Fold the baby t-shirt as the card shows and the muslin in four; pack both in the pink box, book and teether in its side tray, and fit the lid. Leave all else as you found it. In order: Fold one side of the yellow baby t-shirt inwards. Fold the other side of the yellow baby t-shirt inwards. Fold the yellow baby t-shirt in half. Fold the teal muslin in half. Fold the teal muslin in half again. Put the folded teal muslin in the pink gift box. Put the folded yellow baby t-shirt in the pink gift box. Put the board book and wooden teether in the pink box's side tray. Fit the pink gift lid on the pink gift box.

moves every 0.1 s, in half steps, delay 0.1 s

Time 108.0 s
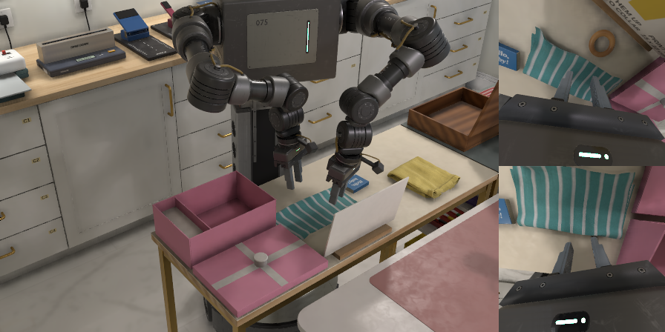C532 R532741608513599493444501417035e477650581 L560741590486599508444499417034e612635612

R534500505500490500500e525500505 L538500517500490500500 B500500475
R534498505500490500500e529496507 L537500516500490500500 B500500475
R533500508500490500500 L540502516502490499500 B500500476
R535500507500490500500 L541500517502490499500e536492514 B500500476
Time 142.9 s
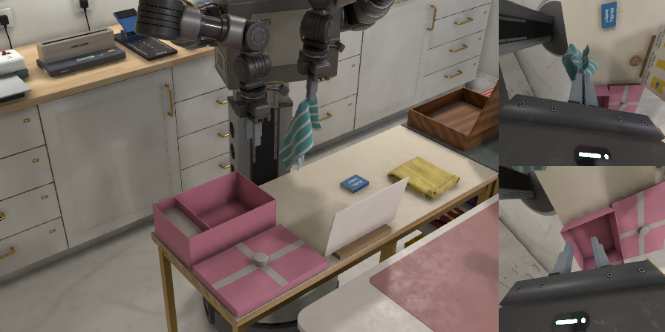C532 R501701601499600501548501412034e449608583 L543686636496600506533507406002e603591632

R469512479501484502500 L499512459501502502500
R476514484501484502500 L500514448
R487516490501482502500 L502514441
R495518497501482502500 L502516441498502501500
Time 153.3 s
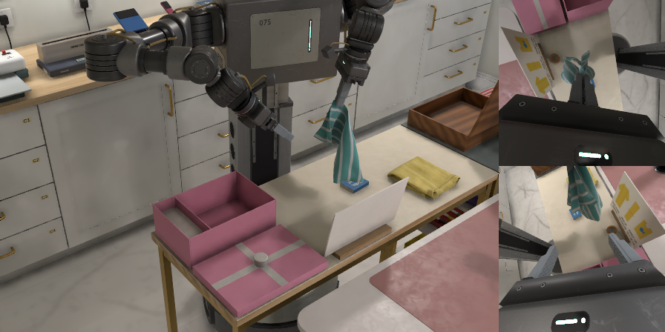C532 R521687593564570532544500410095e415634587 L559677608475597497486500599002e622582648

hold
hold
hold
hold
hold
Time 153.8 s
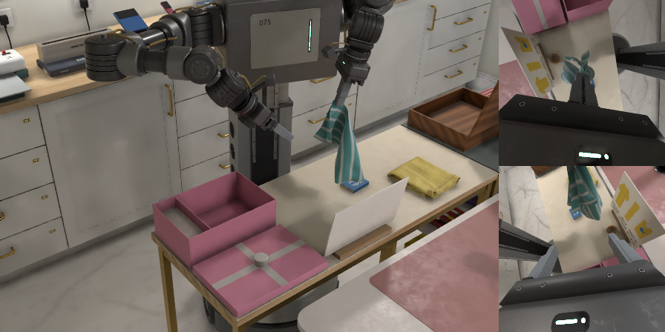C532 R521687593564570532544500410095e415634587 L559677608475597497486500599002e622582648

hold
hold
hold
hold
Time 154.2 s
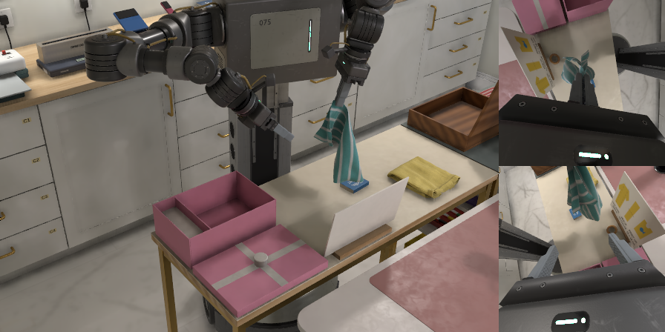C532 R521687593564570532544500410095e415634587 L559677608475597497486500599002e622582648

hold
R501500502500500500509
R508500501500498500500e510490497
R518500500500496500500
R528500499500492500500
R540500500500490500500
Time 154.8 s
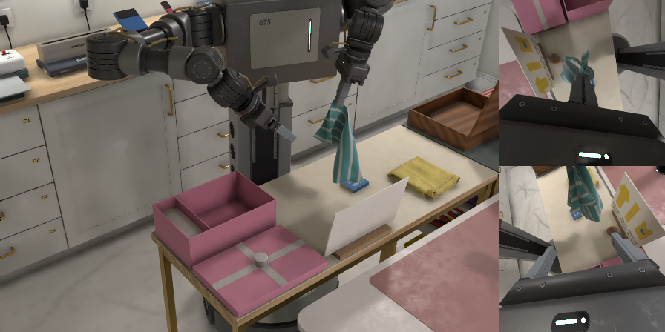C532 R522687593563570533545500411104e417632586 L559677608475597497486500599002e622582648

R548502501499488498500
R552502503499486498500
R552504505500486500500
R551506507500486500500
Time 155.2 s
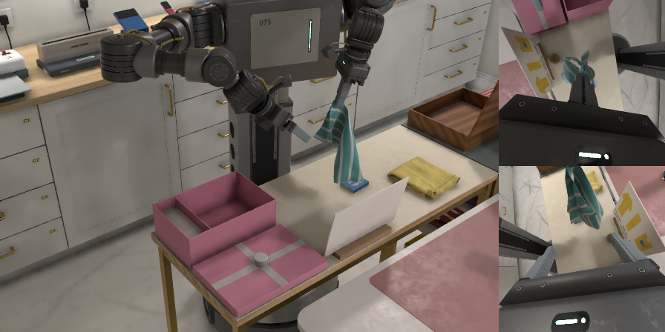C532 R531687593561570537553500415104e427632582 L559677608475597497486500599002e622582648

R548508509500486500500
R543508513502486499500
R538508517502488499500
R534510521499488498500
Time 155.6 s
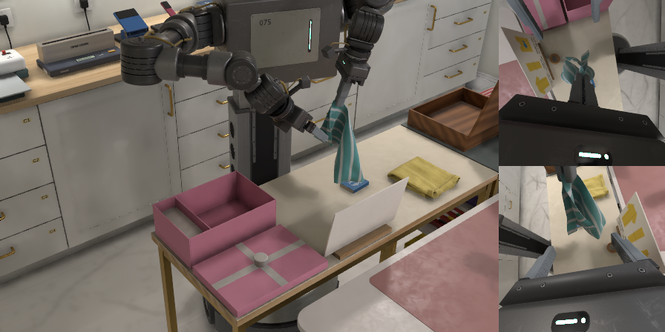C532 R541689594556570544561500421104e439632578 L559677608475597497486500599002e622582648

R531516524499492498500
R529524525500496500500e534510494
R528530523500498500500e533514495
R527536522500498500500e529518494
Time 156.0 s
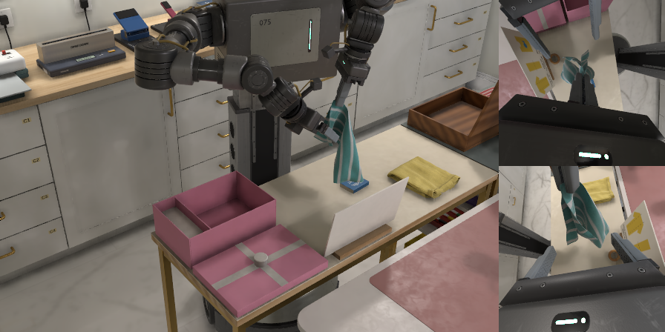C532 R548692599554570547566500425104e447634576 L559677608475597497486500599002e622582647

R521536521500498500500
R517532520500498500500
R513526515
R508520512
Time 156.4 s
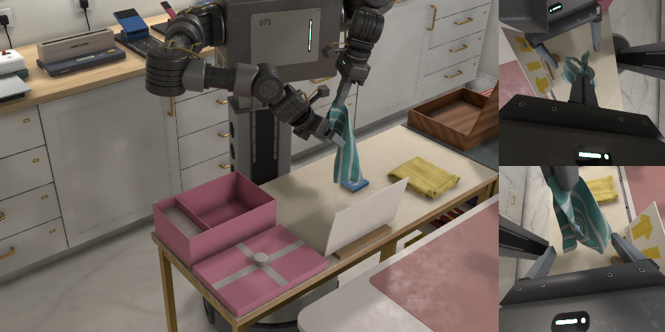C532 R552699603553570548567500426104e452638575 L559677608475597497486500599002e622582647

R504510507
hold
hold
hold
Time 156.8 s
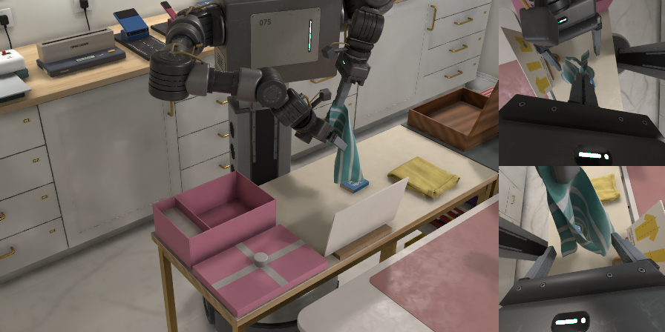C532 R554702605553570548567500426104e454640575 L559677608475597497486500599002e622582647

R500500500500498500497
hold
R500500500500500500497
hold
R500498500500500500497
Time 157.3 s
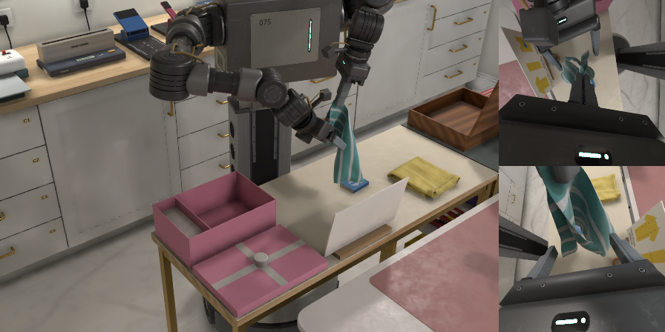C532 R554702605553570549568500426098e454640575 L559677608475597497486500599002e622582647

hold
R500500500500500500497
hold
R500500500500500500497
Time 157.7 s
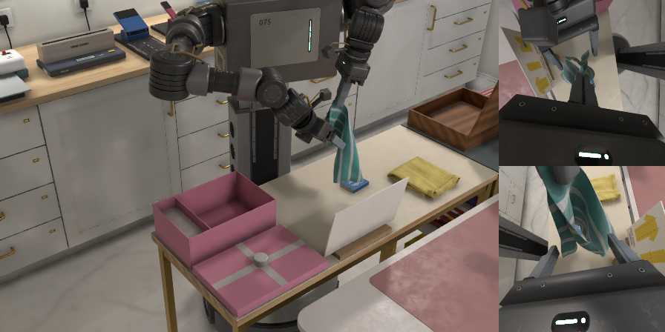C532 R554702605553570549568500426092e454640575 L559677608475597497486500599002e622582647

hold
R500500500500500500497
hold
R500500500500500500497
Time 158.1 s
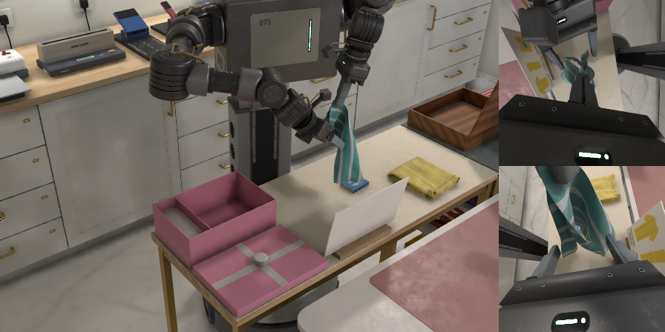C532 R554702605553570549568500426086e454640575 L559677608475597497486500599002e622582647

hold
R500500500500500500497
hold
R500500500500500500497
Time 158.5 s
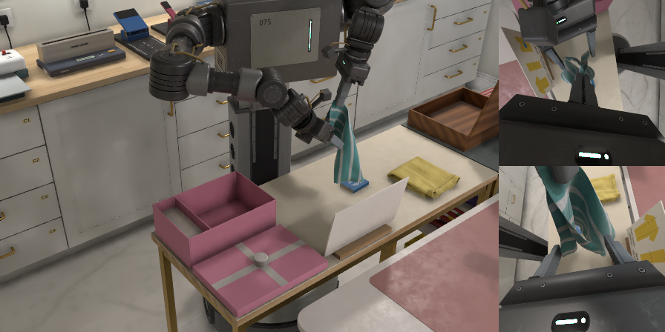C532 R554702605553570549568500426080e454640575 L559677608475597497486500599002e622582647

hold
R498498501500500500497
hold
R500500500500500500497
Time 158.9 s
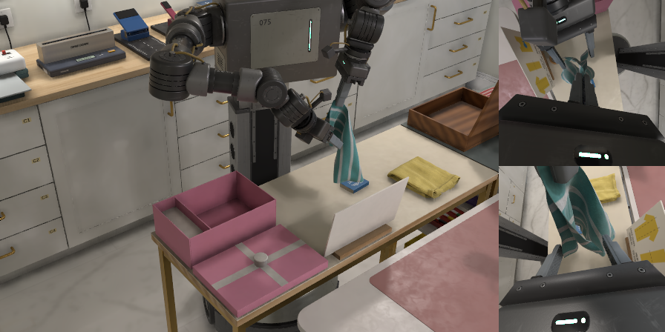C532 R554702605553570549568500426074e454640575 L559677608475597497486500599002e622582647

hold
R501500502500500500497
hold
R500500500500500500497
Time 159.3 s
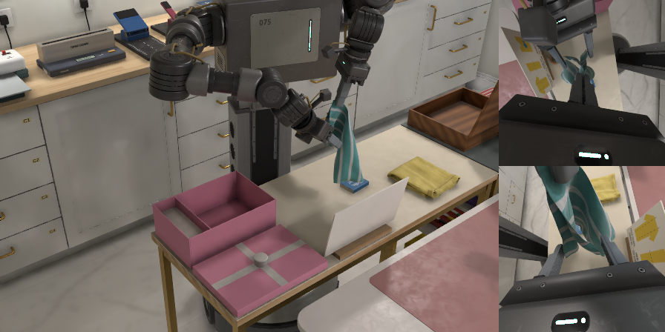C532 R554702605553570549568500426068e454640575 L559677608475597497486500599002e622582647

hold
R500500500500500500497
hold
R500500500500500500497
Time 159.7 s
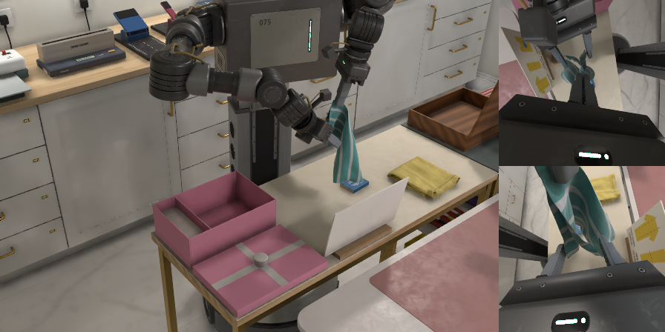C532 R554702605553570549568500426062e454640575 L559677608475597497486500599002e622582647

hold
R498500501500500500497
hold
R500498500500500500497
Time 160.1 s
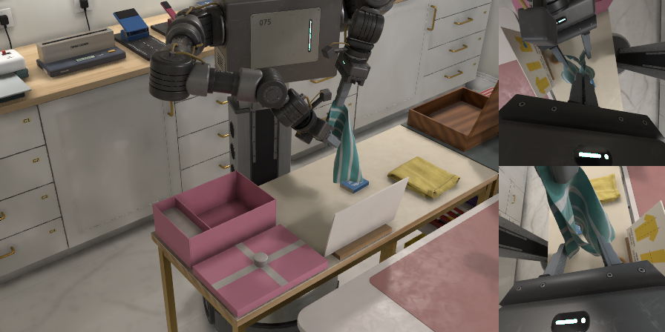C532 R554702605553570549568500426056e454640575 L559677608475597497486500599002e622582647

hold
R500500500500500500497
hold
R500500500500500500497
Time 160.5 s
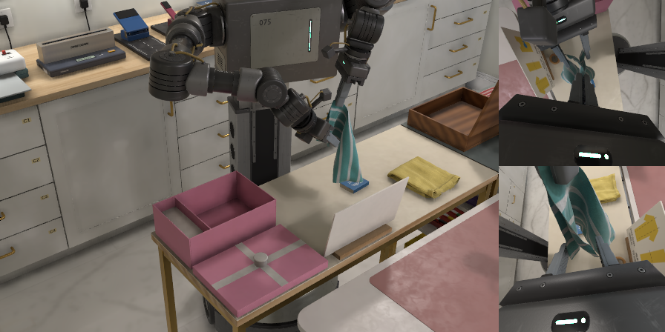C532 R554702605553570549568500426050e454640575 L559677608475597497486500599002e622582647

hold
R500500500500500500497
hold
R501500502500500500497
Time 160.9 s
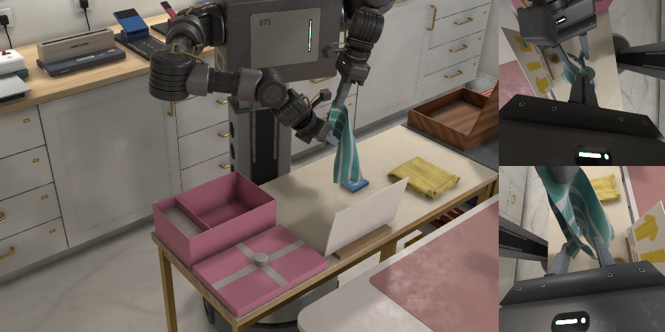C532 R554702604553570549568500426044e454640575 L559677608475597497486500599002e622582647

hold
R498500501500500500497
hold
R500500500500500500497
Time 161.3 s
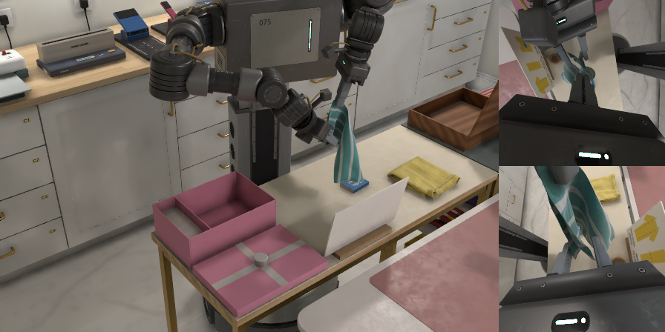C532 R554702605553570549568500426038e454640575 L559677608475597497486500599002e622582647

hold
R500500500500500500497
hold
R500500500500500500497
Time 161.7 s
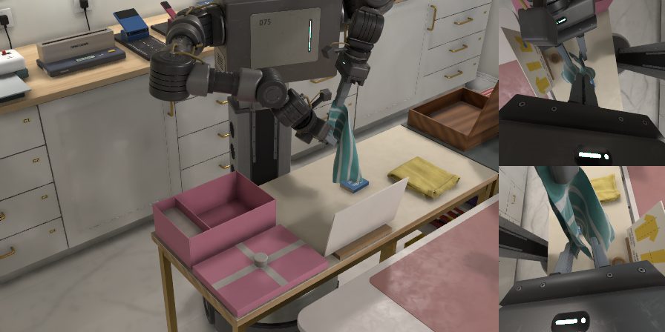C532 R554702605553570549568500426032e454640575 L559677608475597497486500599002e622582647

hold
R500498500500500500497
hold
R496498498500500500497
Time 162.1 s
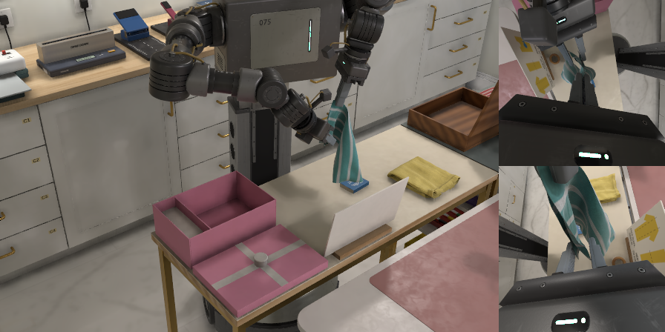C532 R554702605553570549568500426026e454640575 L559677608475597497486500599002e622582647

R495500497
R495500497
R496498495
R496498495
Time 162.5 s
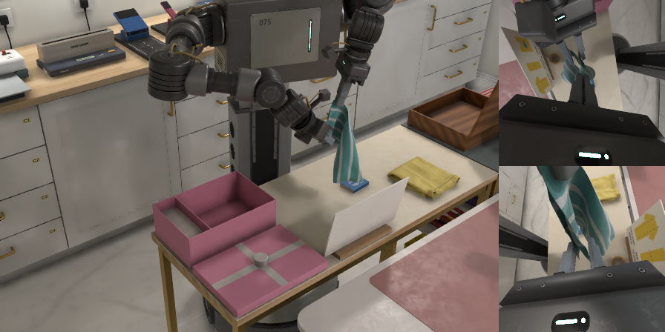C532 R553702604553570549568500426023e453640575 L559677608475597497486500599002e622582647

R496498495
R495498497
hold
hold
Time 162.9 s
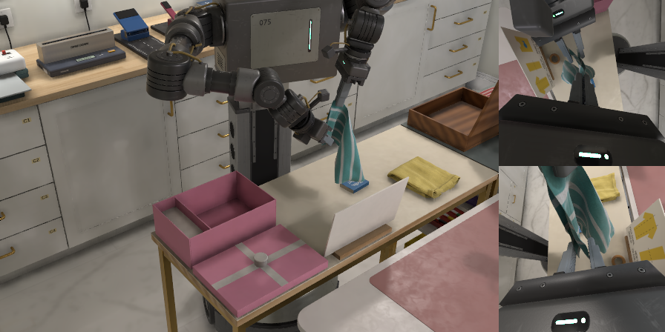C532 R552701603553570549568500426023e452640575 L559677608475597497486500599002e622582647

R500500500
hold
hold
R500500500499500498497 L500498500500494500500
L500498500500488500500
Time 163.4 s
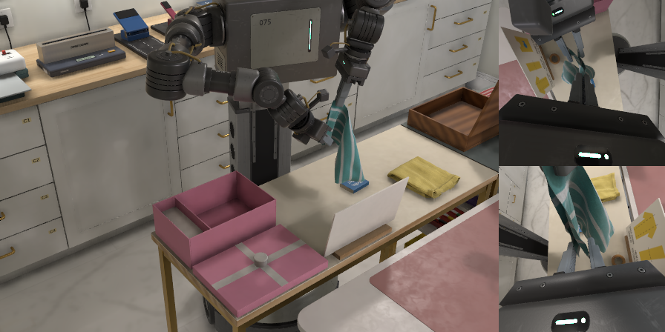C532 R552701603553570549568500426023e452640575 L559677608475597497485500599002e622582647

L498500501498482501500e500494506
R501502502500500500497 L498500501498478501500
L501500502498474501500
R500502503500500500497 L500498500498470501500
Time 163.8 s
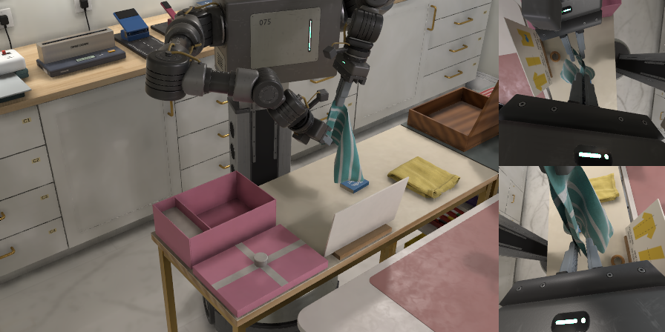C532 R552701603553569548568499426017e452640575 L559677608475597493472500596002e622581648

L500500500500470500500
R501500502 L498500501500470500500
L498500501498470501500
R501502502 L500500500500470503500
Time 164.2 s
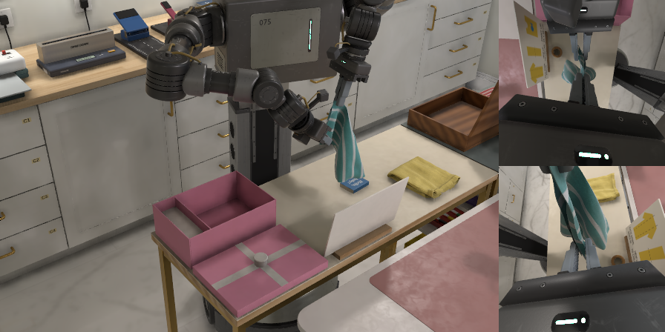C532 R552702603553569548568499426014e452640575 L559677608477596487453500588002e622580649

L501500502500472503500
R501502502 L501500502500474500500
L500500500500478500500e488490505
L498500501500484500500
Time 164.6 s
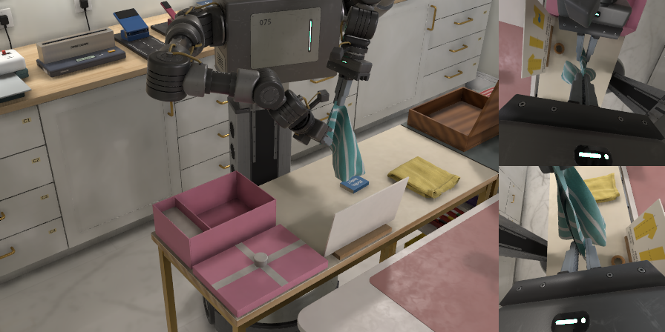C532 R552702603553569548568499426014e452640575 L559677608479596482437500577002e622580649

hold
L500498500
hold
hold
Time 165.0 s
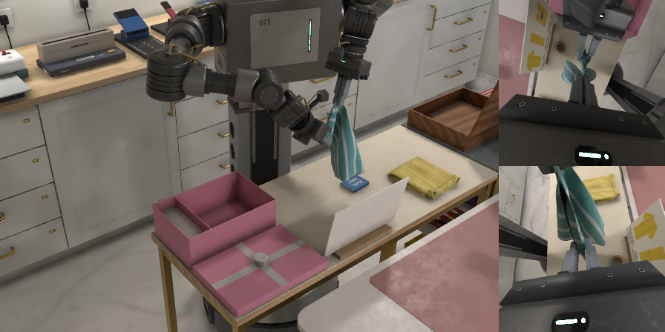C532 R552702603553569548568499426014e452641575 L559677608479596481433500574002e621579650

hold
hold
L500500500500498500500
hold
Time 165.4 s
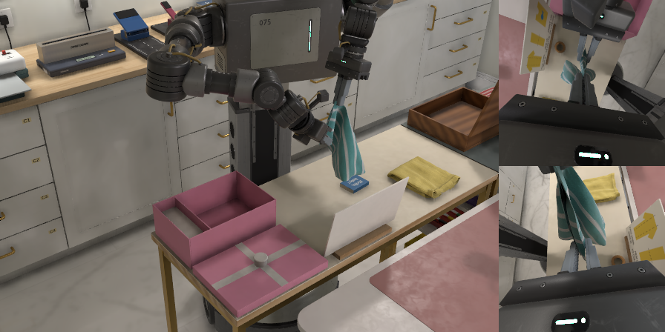C532 R552702603553569548568499426014e452641575 L559677608479596481433500574002e621579650

hold
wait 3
R501502504500504500500
R504504507500510500500
R505504509501514502500
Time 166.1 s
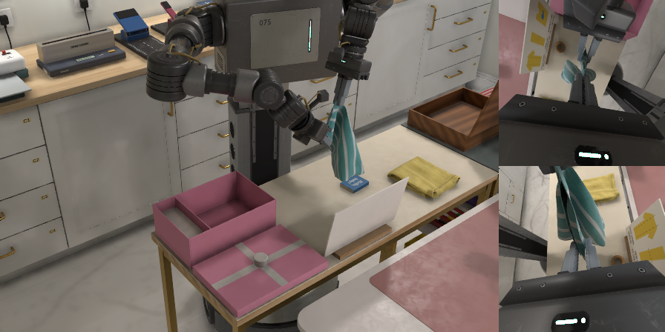C532 R552702604554569548567499426014e452641575 L559677608480596481432500574002e621579650

R505504509503516500500
R504504507502514499500
R504504507500512500500
hold
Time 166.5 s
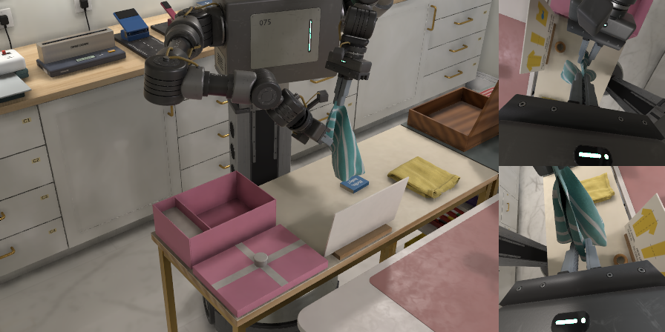C532 R553703605558569543559500419014e450643575 L559677608480596481432500574002e621579650

hold
hold
hold
R498500501500502500497
hold
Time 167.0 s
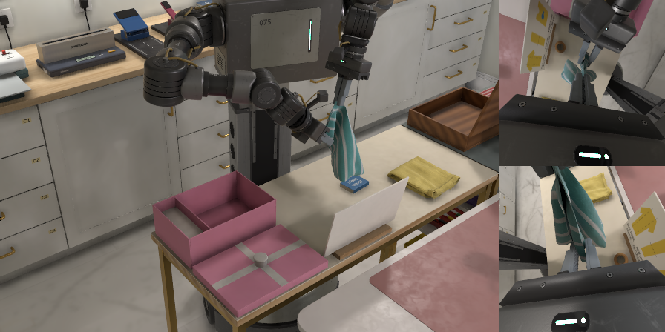C532 R554703606559569541557500418014e450644575 L559677608480596481432500574002e621579650

R500500500500500500497
hold
R500500500500500500497
hold
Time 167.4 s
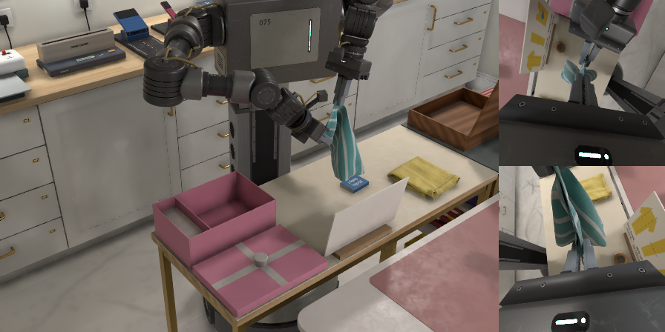C532 R554703606559569541557500418008e450644575 L559677608480596481432500574002e621579650

hold
hold
hold
hold
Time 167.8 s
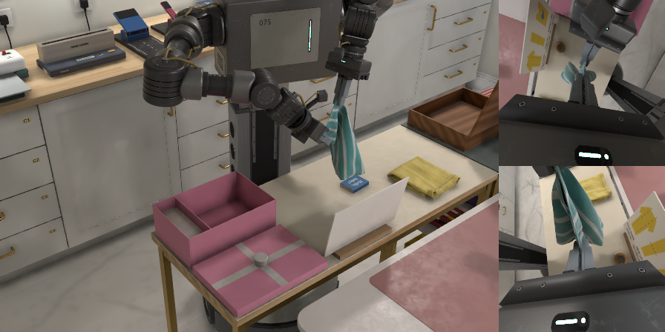C532 R553703606559569541556500417003e450644575 L559677608480596481432500574002e621579650

hold
hold
hold
hold
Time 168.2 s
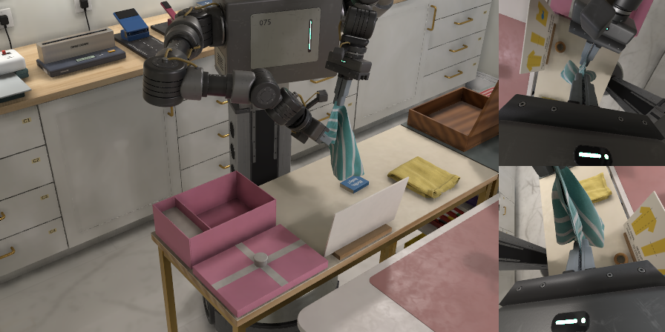C532 R554703606559569541556500417003e450644575 L559677608480596481432500574002e621579650

hold
hold
hold
hold
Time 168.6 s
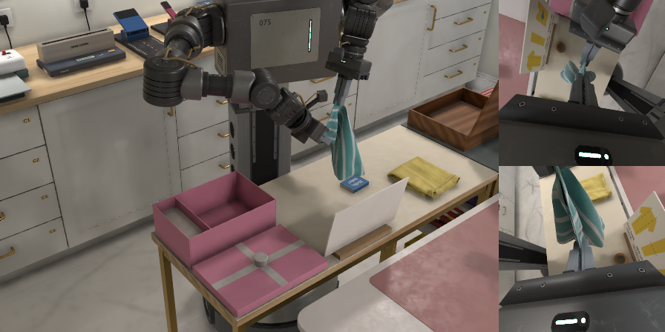C532 R554703606559569541556500417003e450644575 L559677608480596481432500574002e621579650

hold
hold
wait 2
R499498498498498501500 L498498501
R495496497497496503500 L498496501498500501500
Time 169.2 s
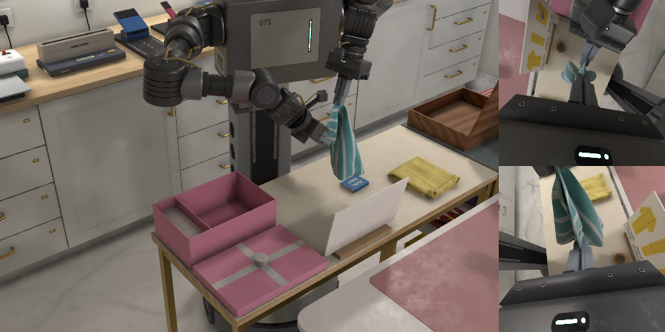C532 R553703606559569541556500417003e450644575 L559677608480596481432500574002e621579650

R493494495495496504500 L497496503497498503500
R490492495495496507500 L497496503497498503500
R488490492495496507500 L496494501497496503500
R485488489494494508500 L494494500495496504500
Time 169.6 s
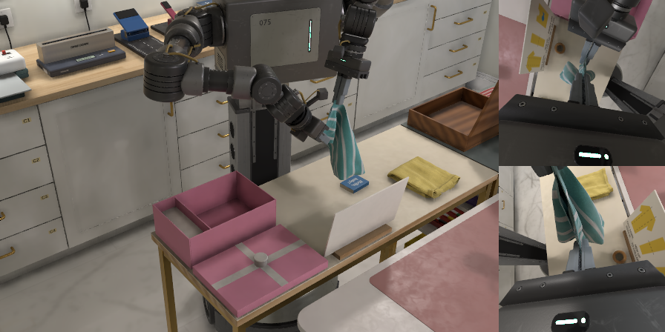C532 R552702605556573540559500419003e451641575 L558676609478595480432500573002e621578650

R481488487494494508500e507464505 L492494499495496504500
R480484486492492509500 L490492501494496505500
R477482483491492511500 L489490499495494507500
R476480481489490512500 L486490499494492508500
